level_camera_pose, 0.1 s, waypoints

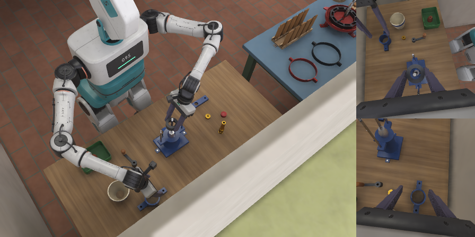R -50 1427 458, 27 94 21, 61 0 -80, 87. L 27 1348 732, -28 94 -21, -61 -1 80, 58. Base. Camera 1546, 4 87 49, 100 -4 0
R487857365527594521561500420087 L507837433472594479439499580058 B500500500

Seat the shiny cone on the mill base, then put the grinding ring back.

R485866358527594521561500421087 L507854433474595481440499580048 B500500499
